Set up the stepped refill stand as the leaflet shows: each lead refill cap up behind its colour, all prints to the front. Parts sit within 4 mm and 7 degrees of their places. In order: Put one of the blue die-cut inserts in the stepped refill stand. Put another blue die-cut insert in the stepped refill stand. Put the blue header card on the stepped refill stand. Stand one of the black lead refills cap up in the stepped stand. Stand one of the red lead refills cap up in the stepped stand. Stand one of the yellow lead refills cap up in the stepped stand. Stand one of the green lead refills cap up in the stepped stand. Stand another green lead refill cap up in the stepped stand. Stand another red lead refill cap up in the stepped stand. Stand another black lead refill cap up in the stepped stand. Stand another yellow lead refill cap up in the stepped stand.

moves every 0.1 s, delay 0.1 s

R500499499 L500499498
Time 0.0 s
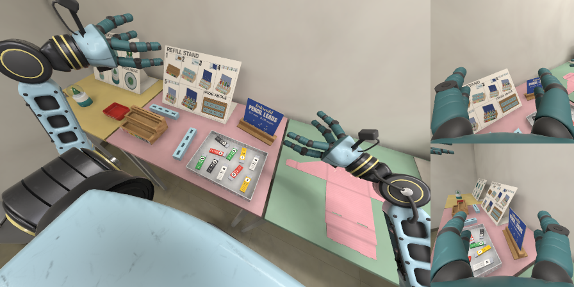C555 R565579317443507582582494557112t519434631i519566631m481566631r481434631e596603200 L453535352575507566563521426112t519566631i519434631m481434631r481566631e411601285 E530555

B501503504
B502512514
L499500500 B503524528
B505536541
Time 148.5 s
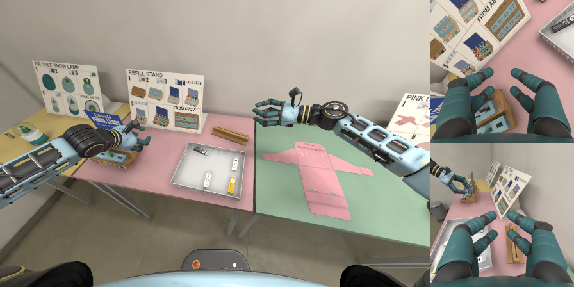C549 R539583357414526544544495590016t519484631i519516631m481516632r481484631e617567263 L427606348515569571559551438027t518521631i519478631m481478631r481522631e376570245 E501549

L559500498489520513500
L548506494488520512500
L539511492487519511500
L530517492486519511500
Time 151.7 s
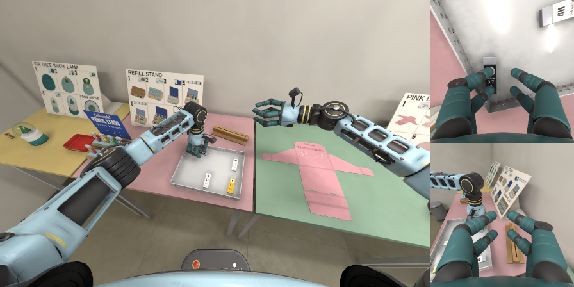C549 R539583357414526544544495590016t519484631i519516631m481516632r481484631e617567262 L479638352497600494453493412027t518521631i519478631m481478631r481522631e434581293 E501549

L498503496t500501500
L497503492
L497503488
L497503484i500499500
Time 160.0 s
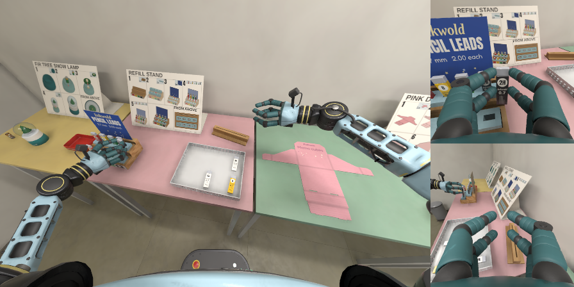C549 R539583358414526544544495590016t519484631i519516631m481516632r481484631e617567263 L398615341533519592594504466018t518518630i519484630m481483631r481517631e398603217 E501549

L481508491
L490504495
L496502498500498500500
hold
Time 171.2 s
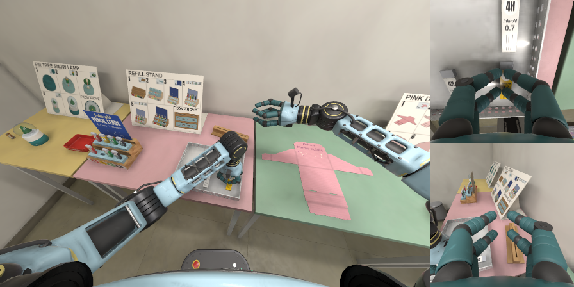C549 R539583358414526544544495590016t519484631i519516631m481516632r481484631e616567263 L514640318502600500596499473001t518509628i519492628m481491628r481507627e451603277 E501549

Lm500501500r500501501
Lt500504502i500497501m500498501r500504502
L497505499t500510503i500491502m500492502r500511503
Lt500513504i500486503m500488503r500515504
Lt500514504m500489502r500516504
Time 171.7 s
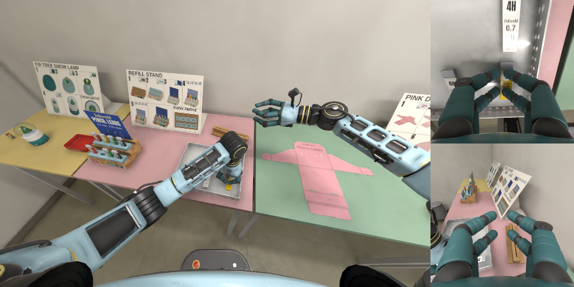C549 R539583358414526544544495590016t519484631i519516631m481516632r481484631e617567263 L514640318501600501596499473006t518510628i519488629m481487629r481508627e451603277 E501549

Lt500514504r500517504
Lt500514504r500516504
Lt500513503r500515503
L499506499t500512503i500499500r500514503
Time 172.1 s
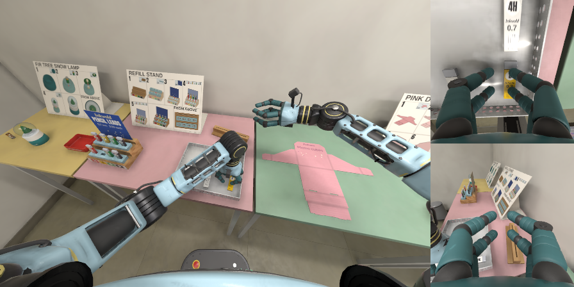C549 R539583358414526544544495590016t519484631i519516631m481516632r481484631e617567263 L514639318502600501596499473024t518519630i519479631m481479631r481519630e451603277 E501549

L499505499t500511502r500512503
L498502499t500509502
L492498498501501501500t500499500i500504499m500504499r500499500
L484494497504501501500t500492499i500509498m500508498r500490498
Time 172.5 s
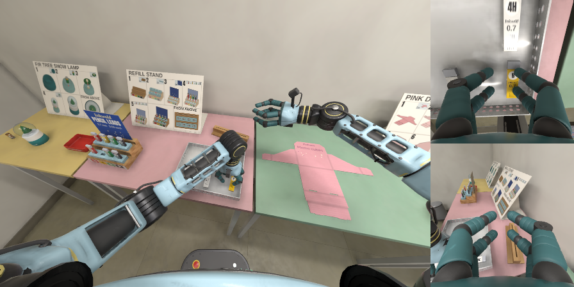C549 R539583358414526544544495590016t519484631i519516631m481516632r481484631e617567263 L514639318502600500596498473033t518528632i519478631m481478631r481527631e451603277 E501549

L468492495508502499500t500490498m500508498
L454491493512503497500r500491498e450512488
L445489490514504495500t500501500i500494501m500494501r500502501
L445486488514504495500t500503501m500492502
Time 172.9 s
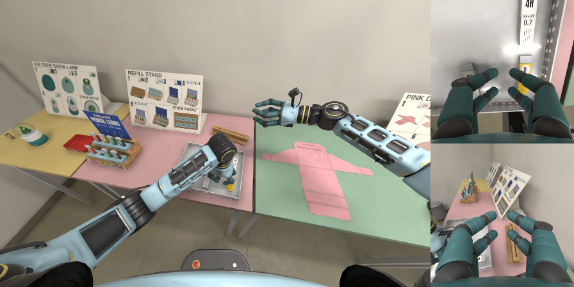C549 R539583357414526544544495590016t519484631i519516631m481516632r481484631e616567263 L504636317504600509596499471016t518519630i519486629m481486629r481518629e442606274 E501549

L461484485508504497500m500493502
L482484485502503499500i500496501
L510489493494502503500e514493514
L533494502489500506500e535483531
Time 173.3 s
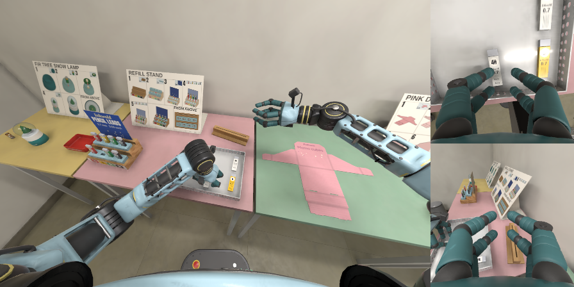C549 R539583357414526544544495590016t519484631i519516631m481516632r481484631e617567263 L493632313508598518594498467027t518522631i519479631m481479631r481522631e427608269 E501549

L548499511488499507500e548472541
L553500515488498506500e553469537
L545500514491498504500
L534500509494498501500
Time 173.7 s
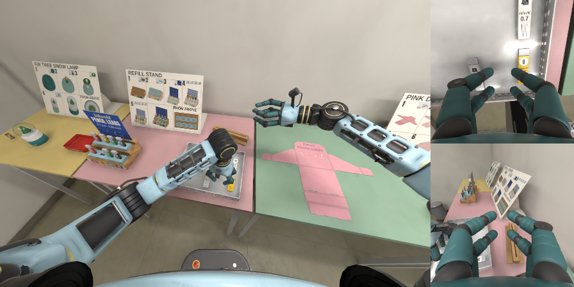C549 R539583357414526544544495590016t519484631i519516631m481516632r481484631e617567263 L507632316501600504595501468027t518522631i519478631m481478631r481522631e439602279 E501549

L520500504497499500500
hold
L503499500
hold
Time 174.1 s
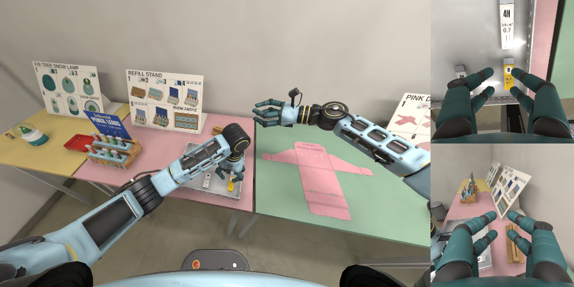C549 R539583357414526544544495590016t519484631i519516631m481516632r481484631e617567263 L514632318500600500595500469027t518522631i519478631m481478631r481522631e449597283 E501549

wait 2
L495506496501497503500
L491512493502494505500
L491517493502494505500
L493518495501496504500
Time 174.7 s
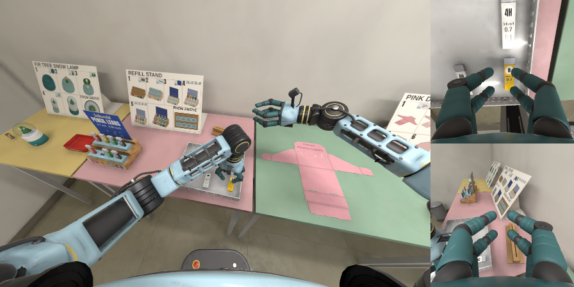C549 R539583357414526544544495590016t519484631i519516631m481516632r481484631e617567263 L513633317498600501596503471027t518522631i519478631m481478631r481522631e449598282 E501549

L497516496
L498512498
L498507499
L495503500
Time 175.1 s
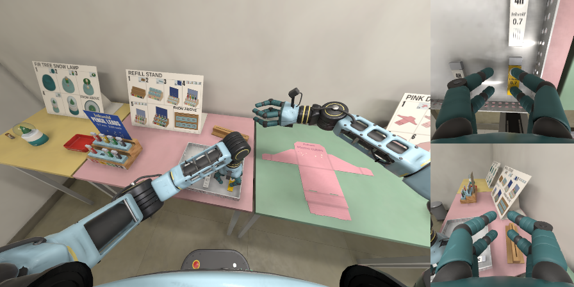C549 R539583357414526544544495590016t519484631i519516631m481516632r481484631e617567263 L512638316494600501597506475027t518521631i519478631m481478631r481522631e448599280 E501549

L490503501
L486503503
L485503503
L486503502t500501501
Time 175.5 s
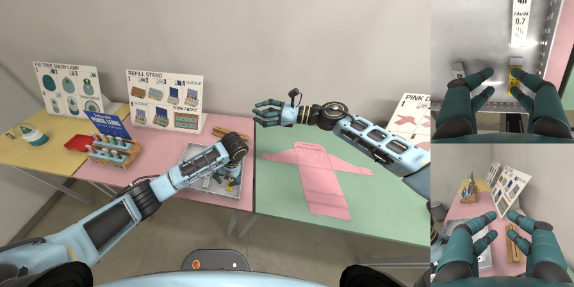C549 R539583358414526544544495590016t519484631i519516631m481516632r481484631e616567263 L510638317495600502597505474027t518522631i519478631m481478631r481522631e446600281 E501549

L491501501
L495500500
L502499502500500499500
L509499503499500498500
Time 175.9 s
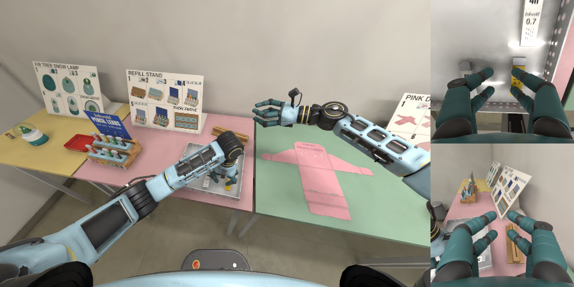C549 R539583357414526544544495590016t519484631i519516631m481516632r481484631e617567263 L507638318495600502597505475028t518522631i519478631m481478631r481522631e444600280 E501549

L516499505499500496500
L518500505499500495500
L515504504
L510507502500500497500
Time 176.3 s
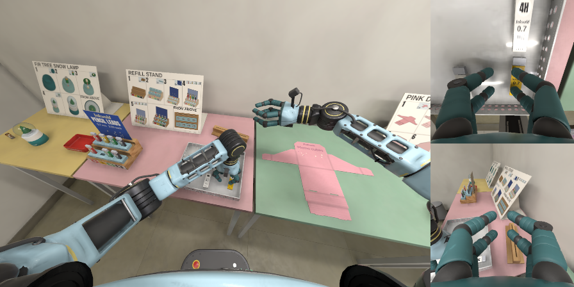C549 R539583357414526544544495590016t519484631i519516631m481516632r481484631e617567263 L511638319498600500597502474028t518522632i519478631m481478631r481522631e448599281 E501549

L505508501
L501509500t501502500
L500509500t500496501i500505500m500505500r500496501
Lt500497501r500497501
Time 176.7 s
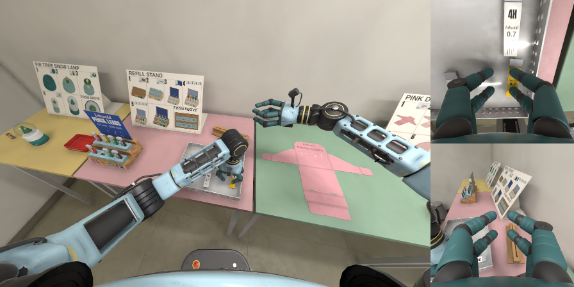C549 R539583358414526544544495590016t519484631i519516631m481516632r481484631e617567264 L514639320501600500597499474024t518519630i519478631m481478631r481520630e449599281 E501549

Lt500497501i500505500m500505500
Lt500498501i500505500m500505500r500498501
Lt500501501i500501500m500501500r500502501
Lt500498499i500506498m500506498r500496499
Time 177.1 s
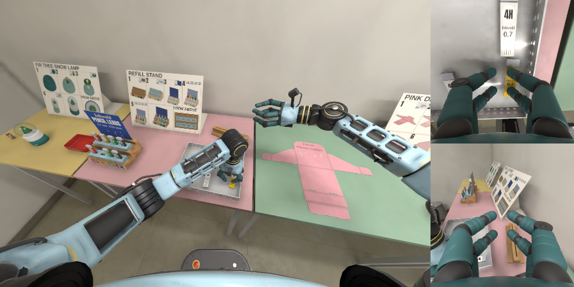C549 R539583358414526544544495590016t519484631i519516631m481516632r481484631e616568264 L515639320502600500597498474015t518515630i519484631m481484631r481516630e449599282 E501549

Lt500496499i500508497m500508497r500493498
hold
hold
hold
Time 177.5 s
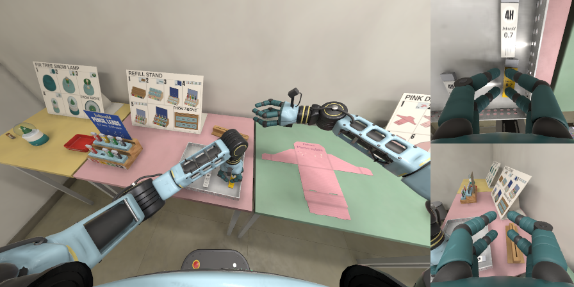C549 R539583358414526544544495590016t519484631i519516631m481516632r481484631e616567264 L515639320502600500597498474004t518511628i519490629m481490629r481511628e449599281 E501549

hold
Lt500501501i500501500m500501500r500500501
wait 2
Lt500502502i500499500m500499500r500502502
L496505500t500507503i500494502m500494502r500507503
Lt500512503i500488502m500488502r500513503
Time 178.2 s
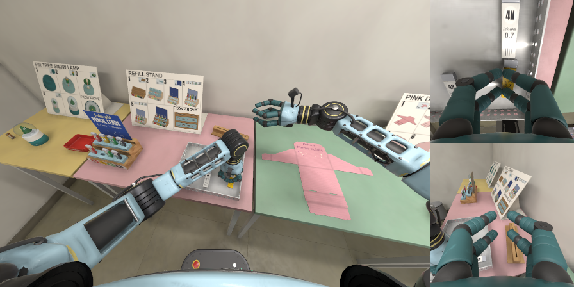C549 R539583358414526544544495590016t519484631i519516631m481516632r481484631e616567263 L515640320502600501597499474000t518508628i519492628m481492628r481507627e449599281 E501549

Lt500514503i500487502m500487502r500514503
Lt500515503r500515503
Lt500515504r500515504
L500506498t501513503r500514504
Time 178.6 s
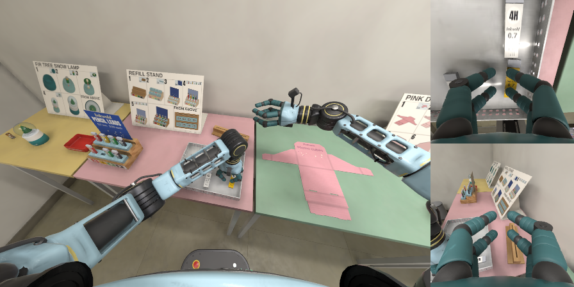C549 R539583358414526544544495590016t519484631i519516631m481516632r481484631e617567263 L514639321501600501597499474018t518515629i519481631m481480631r481515628e450599281 E501549

Lt501512503r500513504
L499506498r500512503e499499502
L499503499t500506502i500501500m500501500r500507502
L498498497500500501500t500497500i500506499m500506499r500496500
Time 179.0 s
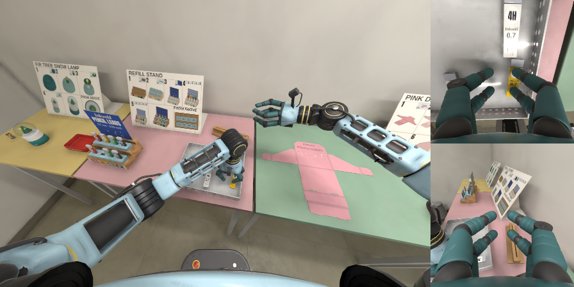C549 R539583358414526544544495590016t519484631i519516631m481516632r481484631e617567263 L515639320502600500597498474029t519524631i519478631m481478631r481522630e449599281 E501549

L497491494500501500500t500493499i500508498m500508498r500491498
L497484493
L497479494t500499500i500496501m500496501r500501501
L499481498t500502501
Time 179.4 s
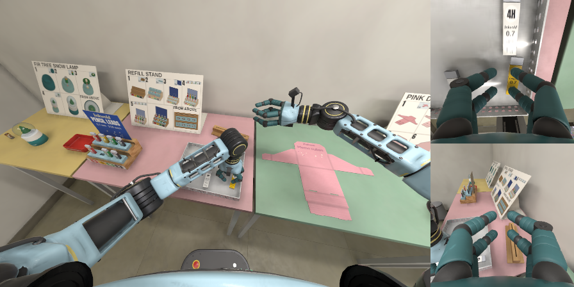C549 R539583357414526544544495590016t519484631i519516631m481516632r481484631e616567262 L514637319502600500596498474019t519520630i519485629m481485629r481517629e448599281 E501549

L501486503500499502500
L502492505
hold
Li500499500m500499500r500501500
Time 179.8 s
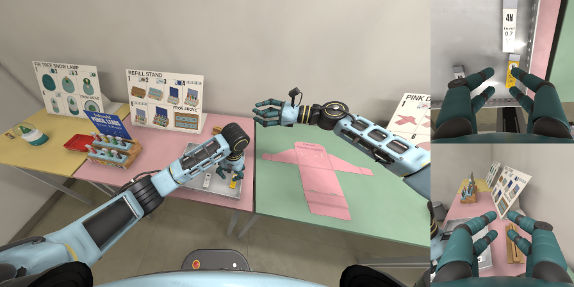C549 R539583357414526544544495590016t519484631i519516631m481516632r481484631e617567263 L514632319501600500597499474026t519522631i519479631m481479631r481521631e449597283 E501549

hold
L499499499500500500500
hold
hold
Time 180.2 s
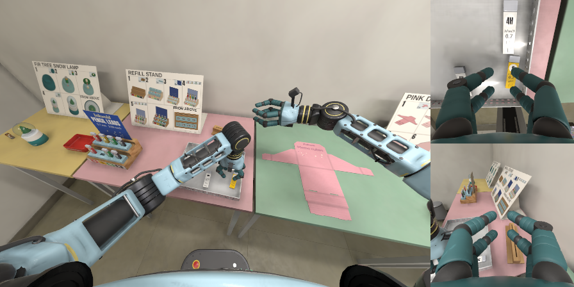C549 R539583357414526544544495590016t519484631i519516631m481516632r481484631e617567263 L514631320500600500597500475027t519522631i519478631m481478631r481522631e450597283 E501549

L502501501500501500500
L506501502500503499500
L510501503500505499500
L512500503501506499500
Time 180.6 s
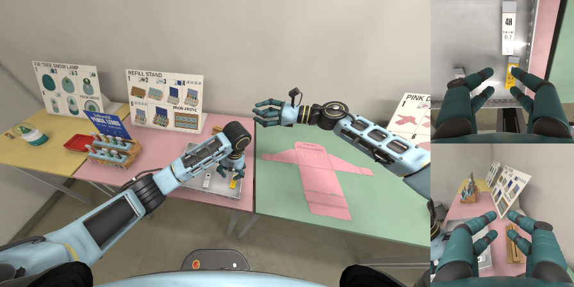C549 R539583357414526544544495590016t519484631i519516631m481516632r481484631e617567263 L515632320500600500596500474027t519522631i519478631m481478631r481522631e451596283 E501549

L512499503501506500500
L510498502500505500500
hold
hold
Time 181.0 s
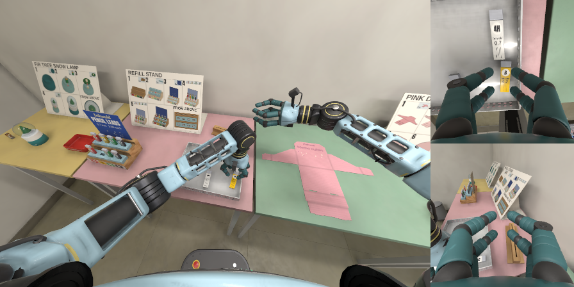C549 R539583357414526544544495590016t519484631i519516631m481516632r481484631e617567263 L519632322500600500595500467027t519522631i519478631m481478631r481522631e454594284 E501549

L500499499
hold
hold
L493502496501500502500
L487506493502500505500
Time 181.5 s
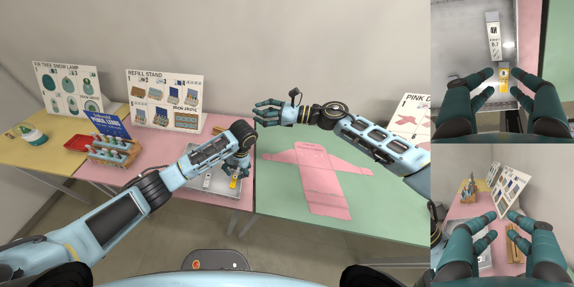C549 R539583357414526544544495590016t519484631i519516631m481516632r481484631e617567263 L520632322500600500594499466027t519522631i519478631m481478631r481522631e455594284 E501549

L483510492503500506500
L484513492502500505500
L489515494502500504500
L494515496
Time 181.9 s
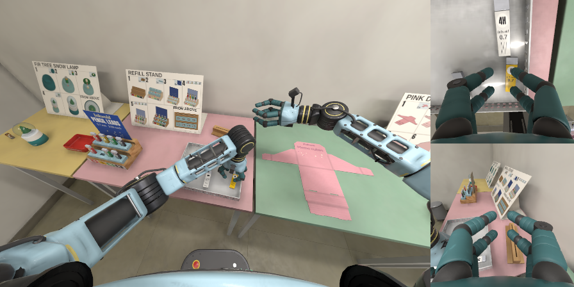C549 R539583357414526544544495590016t519484631i519516631m481516632r481484631e617567263 L515635320495600502594506466027t519522631i519478631m481478631r481522631e452596283 E501549

L497512498
L498509499
L497505499
L495504500
